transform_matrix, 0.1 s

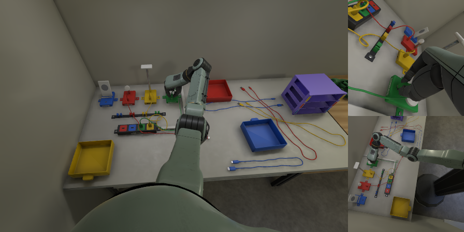R 763 -211 52, 22 2 -97, 38 92 11, 1, tips 17 41 150, 22 68 152, 8 54 76, -14 52 67. Base. Head -17 51. Camera 102 -23 720, 60 -18 -78, -29 -96 0
matrix: -0.898 0.379 0.222 0.763 0.393 0.919 0.022 -0.211 -0.195 0.107 -0.975 0.052; gripper: 0.001; thumb: 0.017 0.041 0.150; index: 0.022 0.068 0.152; middle: 0.008 0.054 0.076; ring: -0.014 0.052 0.067
base: 0.000 0.000 0.000
head: -0.298 0.899

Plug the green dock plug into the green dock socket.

matrix: -0.897 0.370 0.242 0.765 0.368 0.928 -0.053 -0.207 -0.245 0.041 -0.969 0.057; gripper: 0.000; thumb: 0.020 0.055 0.146; index: 0.024 0.054 0.148; ring: -0.014 0.052 0.068
head: -0.295 0.898
